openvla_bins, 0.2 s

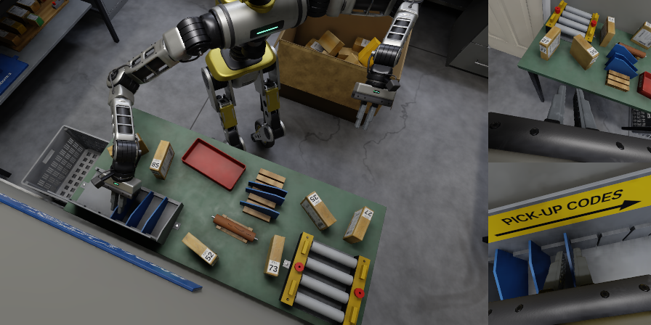R -408 146 903, -30 86 42, -92 -37 11, 14. L 371 -119 885, -21 92 34, -97 -25 7, 14. Base. Camera 987, 4 -39 -92

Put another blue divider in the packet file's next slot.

129 121 112 128 128 128 33 129 121 112 128 128 128 33 128 128 128
